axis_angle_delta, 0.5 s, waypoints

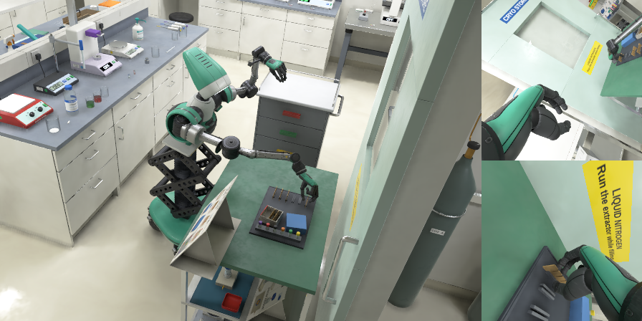R 799 -223 35, 8 -49 -87, 100 8 5, 20, tips 15 29 124, 24 64 125, 6 64 125, -10 40 66, -21 39 59. L 424 331 382, 60 6 -80, -70 53 -48, 20, tips 15 -29 124, 24 -65 125, 7 -64 125, -10 -40 67, -22 -39 60. Base. Camera 989 -1858 1386, -27 77 -58, 92 39 9

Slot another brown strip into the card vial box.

right position: 0.0 0.0 0.0; rotation: 0.84 0.54 0.00 0.1; gripper: 1.1; thumb: 0.0 0.5 0.0; index: 0.0 -0.4 0.0; middle: 0.0 -0.4 0.0; ring: 0.0 0.0 0.0; little: 0.1 0.0 0.0
left position: 0.0 0.0 0.0; gripper: 2.0; thumb: 0.0 -0.1 0.0; index: 0.0 0.0 0.0; middle: 0.0 0.0 0.0; ring: -0.1 0.0 0.0; little: 0.0 0.0 0.0
base: 0.0 0.0 0.0
